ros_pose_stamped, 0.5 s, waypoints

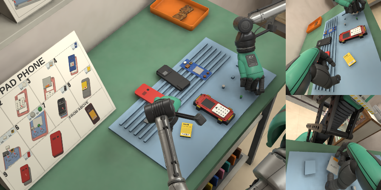R 325 -147 14, 0 0 -100, -84 54 0, 31, tips 16 15 108, 16 78 108, 6 43 74, -10 40 66, -22 41 58. L 407 193 90, 0 0 -100, -42 91 0, 15, tips 16 -25 124, 15 -68 126, 6 -43 74, -10 -40 66, -21 -39 60. Base. Camera -29 835 1180, 41 -48 -78, -77 -64 -1
right_pose: {position: {x: 0.3249, y: -0.1471, z: 0.0136}, orientation: {x: -0.480, y: 0.877, z: 0.002, w: 0.000}}
right_gripper: {position: 0.0310}
right_thumb: {thumb_x: 0.0156, thumb_y: 0.0149, thumb_z: 0.1079}
right_index: {index_x: 0.0159, index_y: 0.0783, index_z: 0.1083}
right_middle: {middle_x: 0.0063, middle_y: 0.0434, middle_z: 0.0743}
right_ring: {ring_x: -0.0101, ring_y: 0.0401, ring_z: 0.0661}
right_little: {little_x: -0.0221, little_y: 0.0406, little_z: 0.0579}
left_pose: {position: {x: 0.4067, y: 0.1927, z: 0.0903}, orientation: {x: -0.216, y: 0.976, z: -0.002, w: 0.002}}
left_gripper: {position: 0.0151}
left_thumb: {thumb_x: 0.0155, thumb_y: -0.0254, thumb_z: 0.1244}
left_index: {index_x: 0.0151, index_y: -0.0676, index_z: 0.1258}
left_middle: {middle_x: 0.0065, middle_y: -0.0435, middle_z: 0.0741}
left_ring: {ring_x: -0.0098, ring_y: -0.0401, ring_z: 0.0662}
left_little: {little_x: -0.0213, little_y: -0.0390, little_z: 0.0598}
base: {forward: 0.0000, left: 0.0000, turn_left: 0.000}

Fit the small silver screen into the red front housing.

right_pose: {position: {x: 0.3252, y: -0.1470, z: 0.0334}, orientation: {x: -0.410, y: 0.912, z: 0.001, w: 0.000}}
right_gripper: {position: 0.0259}
right_thumb: {thumb_x: 0.0157, thumb_y: 0.0184, thumb_z: 0.1075}
right_index: {index_x: 0.0159, index_y: 0.0750, index_z: 0.1072}
right_middle: {middle_x: 0.0053, middle_y: 0.0434, middle_z: 0.0743}
right_ring: {ring_x: -0.0101, ring_y: 0.0402, ring_z: 0.0652}
right_little: {little_x: -0.0205, little_y: 0.0390, little_z: 0.0595}
left_thumb: {thumb_x: 0.0160, thumb_y: -0.0257, thumb_z: 0.1244}
left_index: {index_x: 0.0156, index_y: -0.0678, index_z: 0.1249}
left_middle: {middle_x: 0.0063, middle_y: -0.0433, middle_z: 0.0749}
left_ring: {ring_x: -0.0098, ring_y: -0.0401, ring_z: 0.0663}
left_little: {little_x: -0.0211, little_y: -0.0390, little_z: 0.0599}
base: {forward: -0.0001, left: -0.0001, turn_left: 0.000}
